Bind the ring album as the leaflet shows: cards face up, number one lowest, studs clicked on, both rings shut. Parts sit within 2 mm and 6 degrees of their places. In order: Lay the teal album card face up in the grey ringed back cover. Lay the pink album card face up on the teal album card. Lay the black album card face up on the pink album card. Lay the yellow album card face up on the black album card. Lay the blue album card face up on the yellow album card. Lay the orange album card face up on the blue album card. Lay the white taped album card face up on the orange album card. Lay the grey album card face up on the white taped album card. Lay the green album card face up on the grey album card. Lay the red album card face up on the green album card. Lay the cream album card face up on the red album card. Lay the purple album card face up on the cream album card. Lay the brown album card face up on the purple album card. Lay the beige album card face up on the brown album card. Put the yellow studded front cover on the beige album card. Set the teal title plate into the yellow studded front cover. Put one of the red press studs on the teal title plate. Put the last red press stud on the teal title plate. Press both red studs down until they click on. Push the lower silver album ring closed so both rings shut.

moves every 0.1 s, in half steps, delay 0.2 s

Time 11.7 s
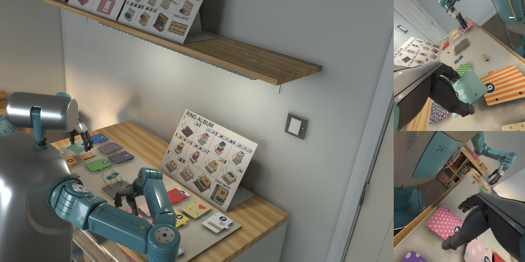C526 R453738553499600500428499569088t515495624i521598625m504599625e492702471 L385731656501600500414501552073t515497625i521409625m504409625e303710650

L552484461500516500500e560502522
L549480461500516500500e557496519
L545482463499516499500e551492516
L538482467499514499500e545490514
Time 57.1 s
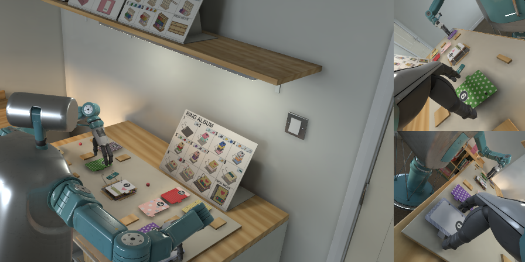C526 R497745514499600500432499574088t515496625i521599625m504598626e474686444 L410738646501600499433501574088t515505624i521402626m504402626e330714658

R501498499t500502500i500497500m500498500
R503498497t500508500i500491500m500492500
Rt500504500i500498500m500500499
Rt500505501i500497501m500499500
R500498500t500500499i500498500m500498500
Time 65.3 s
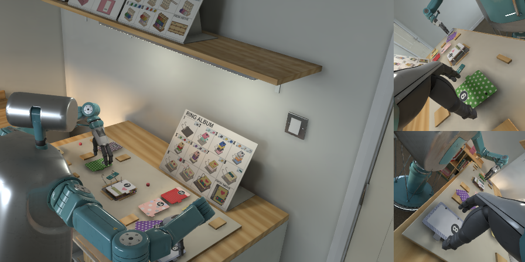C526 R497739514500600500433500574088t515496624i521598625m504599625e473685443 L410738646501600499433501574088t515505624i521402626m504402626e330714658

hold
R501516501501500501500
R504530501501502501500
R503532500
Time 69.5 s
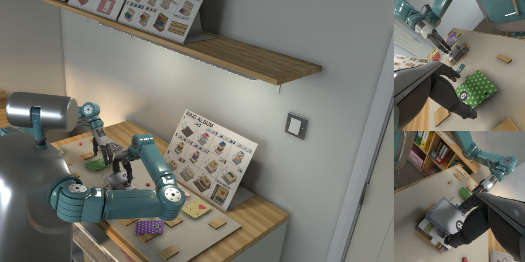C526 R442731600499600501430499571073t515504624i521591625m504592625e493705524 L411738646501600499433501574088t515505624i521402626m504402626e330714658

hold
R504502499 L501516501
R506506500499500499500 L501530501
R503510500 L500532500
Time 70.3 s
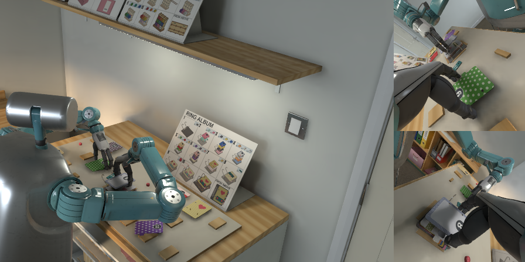C526 R443734600499600501430499572073t515504624i521591625m504592625e493706524 L411744646501600499432501574088t515505624i521402626m504402626e330716657

R500520500
R500522500
R500522500t501506501i500496501
hold
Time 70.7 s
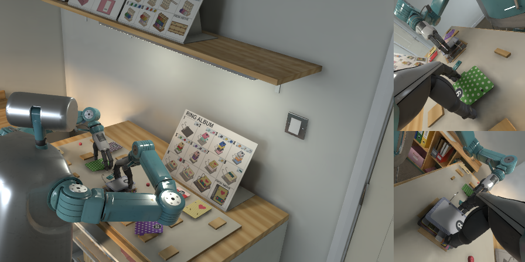C526 R443738600499600501430499572073t515504624i521591625m504592625e493708523 L411744646501600499432501574088t515505624i521402626m504401626e330716657

hold
hold
hold
R500502500
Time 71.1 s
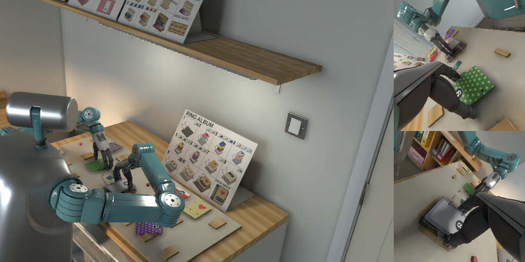C526 R443740600499600501430499572073t515504625i521591626m504592625e493710523 L411744646501600499433501574088t515505624i521402626m504401626e330716657

hold
hold
R500500500
hold
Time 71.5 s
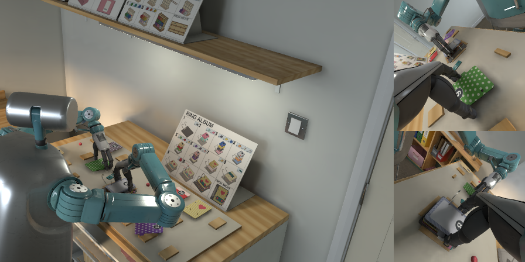C526 R443740600500600501430499572073t515503625i521591626m504592626e493710522 L411744646501600499433501574088t515505624i521402626m504401626e330716657

hold
hold
Rt500503500i500498500m500499500 Lt500494500i500504500m500505500
Rt499500500i500499500m500499500 Lt500489500i500509500m500510500
Rt500499500i500501500m500501500 Li500510500m500510500
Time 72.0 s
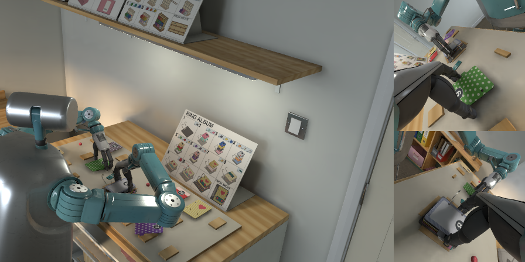C526 R443740600499600501430499572073t515503625i521591626m504592625e493710522 L411744646501600499433501574088t515505624i521402626m504402626e330716657

Rt500498500i500502500m500502500 Lt500497501i500501500m500500499
Rt500498500i500503500m500503500 Lt500494500i500501500m500499499
Rt500497500i500503500m500504500 Li500500501m500499500
Rt500496500i500504500m500505500 Li500502500m500502500
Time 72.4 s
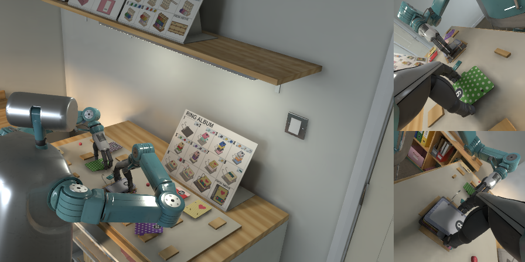C526 R443740600499600501430499572076t515501625i521593626m504593626e493710522 L411744646501600499433501574075t516498625i521408626m504408625e330716657

Rt500496500 Li500505500m500504500
Ri500502500
Rt500498500i500501500 Lt500494500i500505500m500504500
R500490500
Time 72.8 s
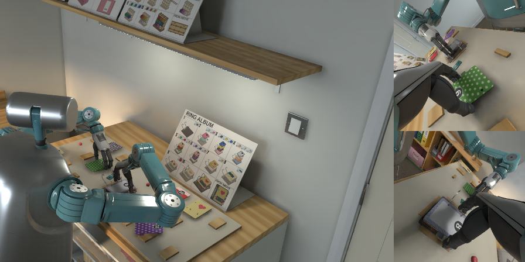C526 R443740600499600501430499572086t515497625i521597626m504598626e493710522 L411744646501600499433501574073t516496624i521408626m504408625e330716657

R500470500 L500498500
R500454500 L500490500
R500450500 L500474500
R517462497 L507462490
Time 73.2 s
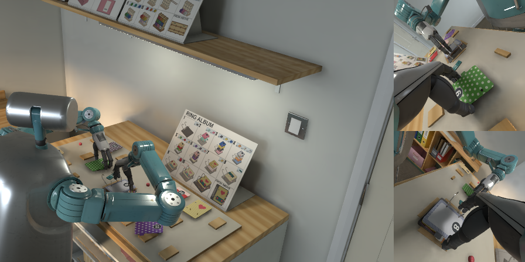C526 R443736600500600501430499572088t515495625i521598626m504598626e493709523 L411744646501600499433501574072t516496624i521409626m504409625e330716657

R545482494 L519456469500498500500
R576498491 L533452446
R593504488e512496459 L543450433e551484508
R600504486 L551458424499498499500
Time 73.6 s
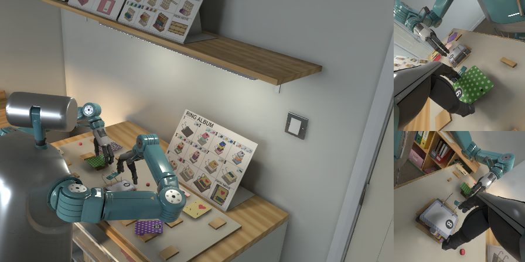C526 R449730599499600501430499571088t515495625i521598626m504598626e494705522 L413736642501600500432501573072t516496624i521409626m504409625e332714658

R602502488500502500500 L557478419
R600508489 L560492416
R600516489 L563500416500498500500
R600522492 L564500414
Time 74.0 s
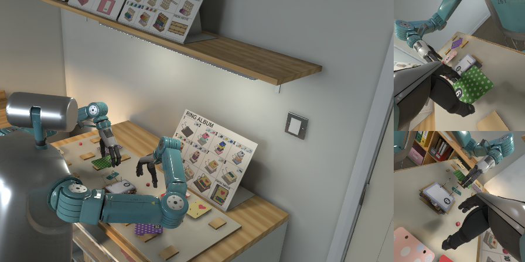C526 R470731596499600501431499572088t515495625i521598626m504598626e496705515 L424729626501600499431501573072t516496624i521409626m504409625e345712658

R599528493 L564500414
R585528496 L557500422499498499500
R564524498501500499500 L547502434
R538514498 L531508457
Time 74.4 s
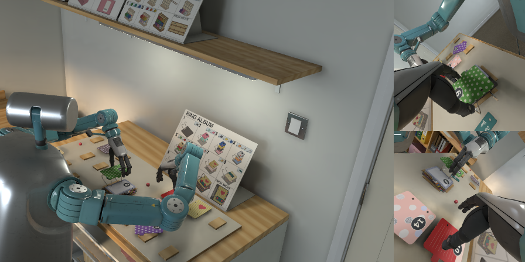C526 R491736595499600501431498572088t515495625i521598626m504598626e496706513 L438729608500600500431501572072t516496624i521409626m504409625e362713654

R516506498 L515516481
L503520494
hold
L499504501
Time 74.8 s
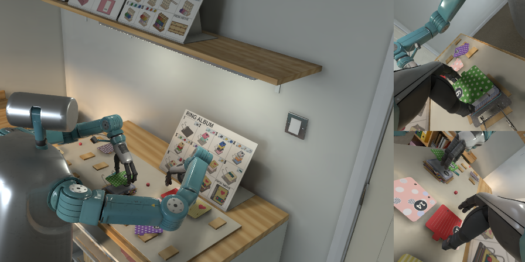C526 R498738594499600501431498572088t515495625i521598626m504598626e496706514 L443732600501600499430501571072t516496624i521409626m504409625e371714650

hold
hold
R503516500 L500504500501500501500
R504532499497502500500 L500510500
R503534500e499508496 L500514500503500500500
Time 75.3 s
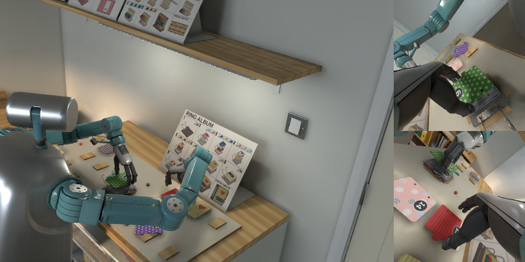C526 R497738594499600501431498572088t515495625i521598626m504598626e496706514 L443733600501600499430501571072t516496624i521409626m504409625e371715650

R501524501 L500516500
R500512500 L499518499
L500518500
L500518500
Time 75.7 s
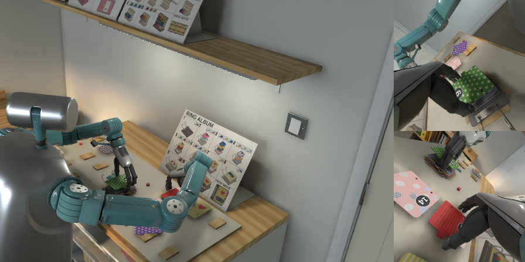C526 R498744594499600500431499573088t515495625i521598626m504598626e496708513 L443735600501600501430500571072t516496624i521409626m504409625e370716650

L500518500
L500512500
hold
hold
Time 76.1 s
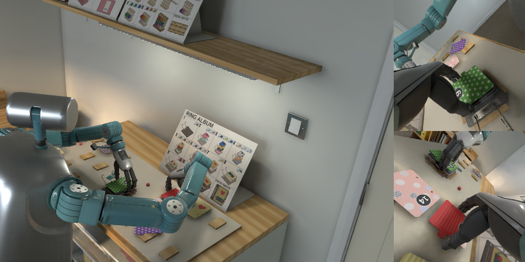C526 R498745594499600500431499573088t515495625i521598626m504598626e496708513 L443739600501600500430500571072t516496624i521409626m504409625e369718650

R500498500t500502500i500499500m500498500 Lt500495500i500503500m500502500
R497498500503498500500t500507500i500493500m500492500 Lt500498500i500501500m500501500
R497498500i500495500m500499500 Lt500501500i500499500m500499500
Rt500503500i500499500m500499500 L500498500t500501500i500498500m500498500e499492504
R500498500i500501500m500498500 L500482500t500502500i500498500m500498500
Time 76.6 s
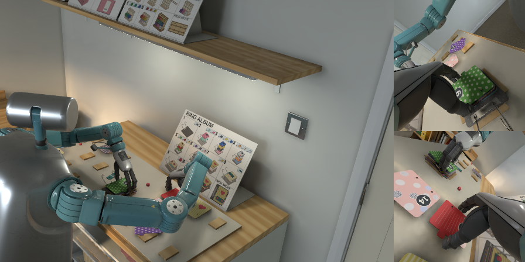C526 R498744594499600501431499572083t515498625i521595626m504595626e496708513 L443740600501600501430500571073t516497624i521409625m504409625e369718650

R500494500t500503500i500497500m500495500 L500464500t500502500i500497500m500497500
R500482500i500497500 L500456500t500507500i500495500m500494500
R496470499i500497500m500495500 L496458501i500495500m500495500
R472464500t500503500i500497500 L473472516i500497500m500497500
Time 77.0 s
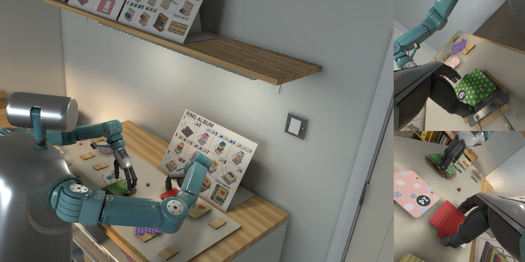C526 R498744594499600501431498572076t515501625i521593626m504592626e496708513 L443736600501600501430500571077t515499624i521406626m504406625e370715650

R445466502 L447488532
R419466505t500499500i500502500 L423498545
R407464507t500503500i500499500m500498500 L411498550499500501500
R401468507t500501500i500500499m500500499e501488504 L409498553
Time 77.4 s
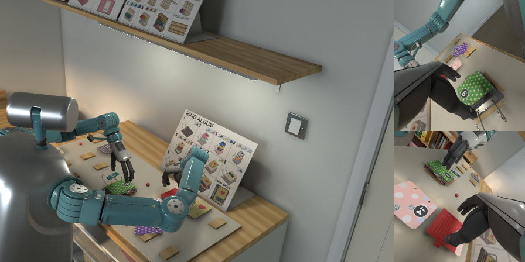C526 R492737594499600501431499572068t515505625i521589626m504587626e496706512 L438730603501600501430500571088t515505624i521401626m504402625e366713653

R397478505499498501500t500501500i500500499m500499500 L409498553
R395488507t500503500i500499500 L409498553
R395492507t500500499m500501500 L407500555
R395494507 L409504556499502501500
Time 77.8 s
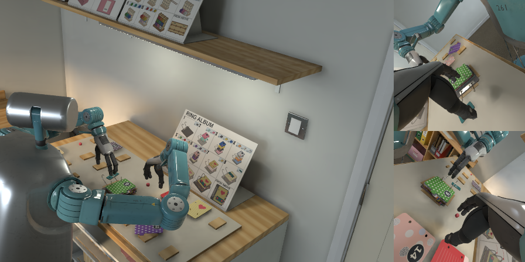C526 R472731596500600501430499572066t515506625i521589625m504587625e496704513 L419729614501600500430501571089t515505624i521401626m504402625e345713658

R397496508t500498500 L412508559
R411496508501498501500 L413512560
R431498505 L414514562e387456470
R462508502 L414516562
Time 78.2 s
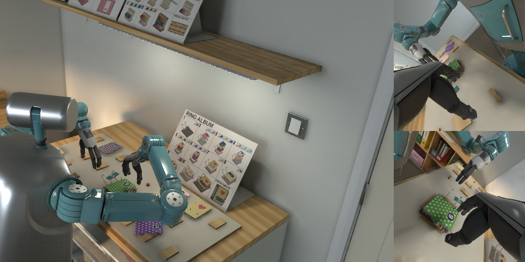C526 R450729597500600501430499572066t515507624i521588626m504587625e495705520 L400730626501600500430501572089t515505624i521401626m504402625e321711657

R486518500 L413514560
R500518500 L413516560
L416514560
L414514562
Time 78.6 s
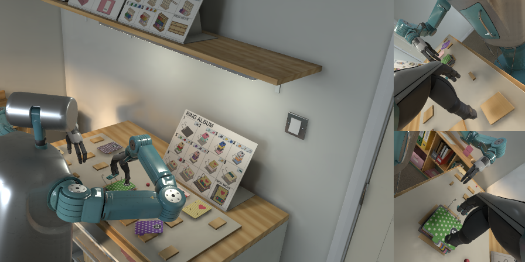C526 R440731598499600501430499571067t515506625i521588626m504587625e493705523 L382733638501600499430501572089t515505624i521401626m504402625e299700649

L414514562
L413516560
L419514557500502500500
L433512546
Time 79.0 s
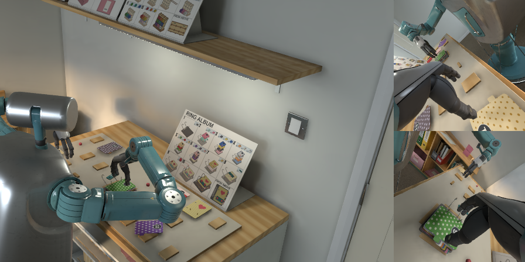C526 R441732598499600501430498571067t515506625i521588626m504587625e493706523 L364736651501600499430501572089t515505624i521401626m504402625e286685640

L454508533
L476504516
hold
L500500500
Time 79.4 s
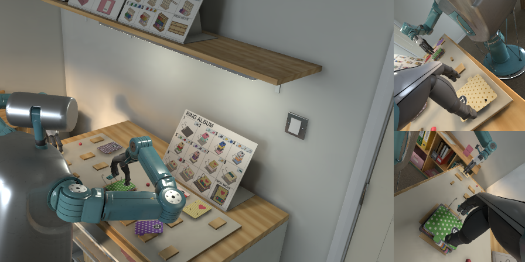C526 R441732598499600501430498571067t515506625i521588626m504587625e493706523 L350738661502600499431502572089t515505624i521401626m504402625e283679636

hold
hold
R516484498t500494500i500506500m500506500
R535472498t500492500i500508500m500508500
R566478498
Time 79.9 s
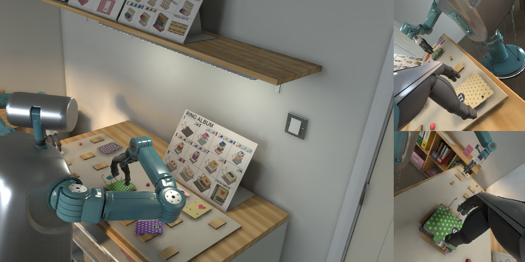C526 R441732598499600501430498571067t515506625i521588626m504587625e493706523 L349739662501600499431501572089t515505624i521401626m504402625e283679636

R589492495
R602498493500502500500t500499500e511494463
R603500492e510492467
R603500495e507494476
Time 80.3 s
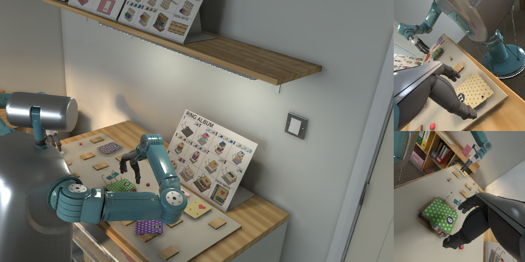C526 R453728597499600502430498571082t515498625i521595626m504595625e495704519 L349739662501600499431501572089t515505624i521401626m504402625e283679636

R603502495e504496484
R600512495e501498490
R595524495
R583538495499502499500
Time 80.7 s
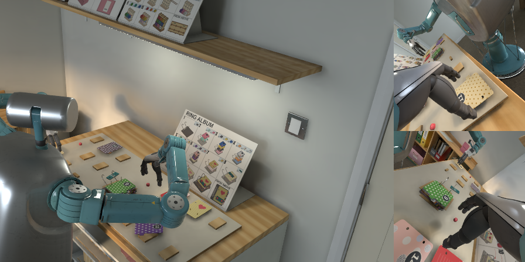C526 R475728596499600502430498572082t515498625i521595626m504595625e497703513 L349739662501600499431501572089t515505624i521401626m504402625e283679636

R571544496
R552538498
R535526498501502499500
R518514498
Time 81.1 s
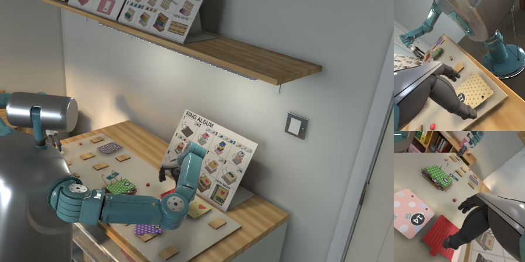C526 R492735595498600501431498572082t515498625i521595626m504595625e496705513 L349739662501600499431501572089t515505624i521401626m504402625e283679636

hold
hold
hold
hold
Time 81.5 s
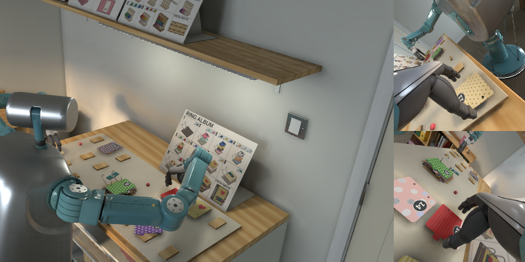C526 R497739595499600502431498573082t515498625i521595626m504595625e496706513 L349739662501600499431501572089t515505624i521401626m504402625e283679636

R501502499
R501508499499500499500
R503520500
R500528500
R500526500
R500518500
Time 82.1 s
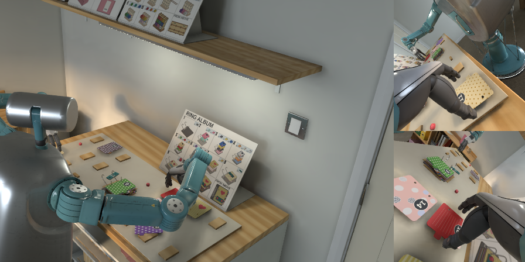C526 R498740594500600501431499573082t515498625i521595626m504595625e496707513 L349739662501600499431501572089t515505624i521401626m504402625e283679636

hold
hold
R500500500
hold
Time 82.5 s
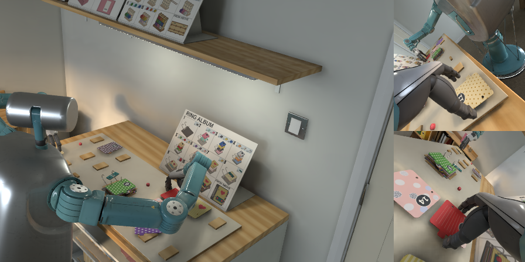C526 R498744594500600501431499573082t515498625i521595626m504595625e495709513 L349739662501600499431501572089t515505624i521401626m504402625e283679636

hold
Rt500504500i500496500m500495500
hold
Rt500504500i500496500m500495500
Rt500504500i500496500m500496500
Rt500499500i500496500m500499500
Rt500501500i500501500
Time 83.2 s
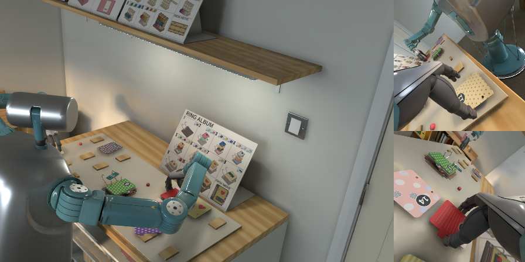C526 R498745594500600501431499573075t515501625i521591626m504591625e495709513 L349739662501600499431501572089t515505624i521401626m504402625e283679636

Rt500504500i500499500m500499500
Rt500506500
Rt500504500m500498500
Rt500504500i500497500m500497500
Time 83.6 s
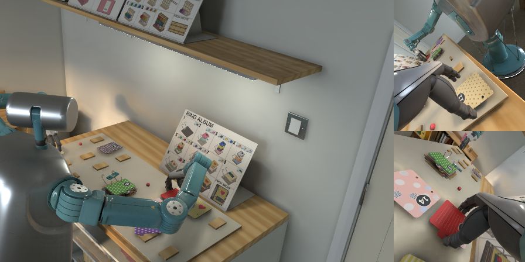C526 R498745594500600501431499573074t515502624i521591626m504590625e495709513 L349739662501600499431501572089t515505624i521401626m504402625e283679636

R500498500
R500494500
R500490500i500498500
R499486501
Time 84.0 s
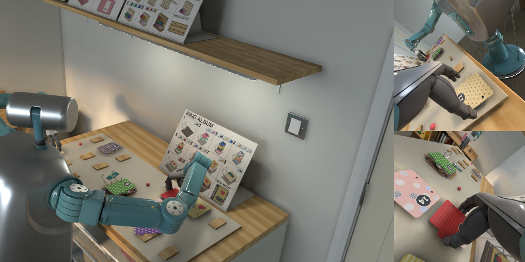C526 R498744594500600501431499573073t515502624i521590625m504590625e495709513 L349739662501600499431501572089t515505624i521401626m504402625e283679636

R490482502
R473476502
R456468502
R442456502
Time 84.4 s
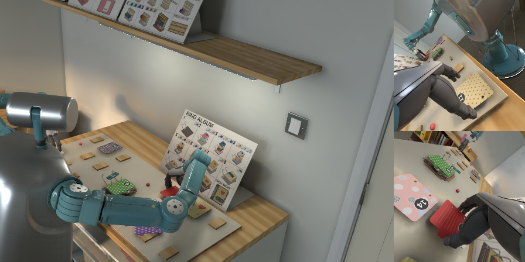C526 R496741595500600501431499573073t515502624i521590625m504590625e496708513 L349739662501600499431501572089t515505624i521401626m504402625e283679636

R428450505500498500500e504478501
R412448507
R398460507499498501500
R391478505
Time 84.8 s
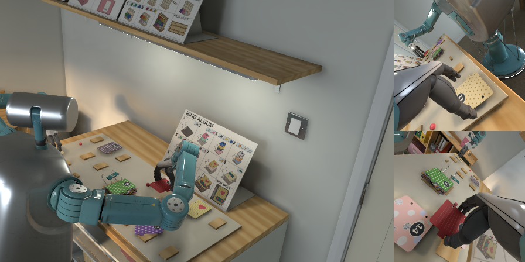C526 R483732595500600501431499572073t515502624i521590625m504590625e496705512 L349739662501600499431501572089t515505624i521401626m504402625e283679636

R388492505
R387498507
R394504508
R408512505500498500500
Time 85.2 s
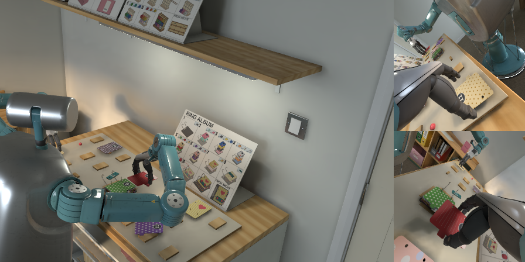C526 R460728597500600501431500572073t515502624i521590625m504590625e496703516 L349739662501600499431501572089t515505624i521401626m504402625e283679636

R429518504e492502526
R452520503
R473516502
R489510500
